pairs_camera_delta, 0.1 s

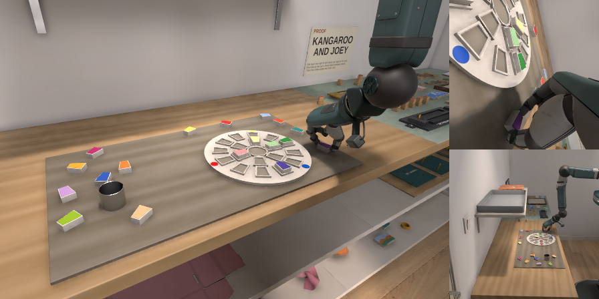R 243 -14 661, 29 61 73, -68 -41 61, 14, tips 15 26 124, 15 67 126, 6 43 72. Base. Camera 318, 4 -88 -48

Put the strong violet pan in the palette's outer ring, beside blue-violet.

position x=+1 y=+0 z=+1 rotation rx=-10.0 ry=+8.8 rz=+21.1 grip=-14 thumb thumb_x=+1 thumb_y=+6 thumb_z=-1 index index_x=+1 index_y=-6 index_z=-1 middle middle_x=+0 middle_y=+0 middle_z=-3 | base forward=+0 left=+0 turn_left=+0.0
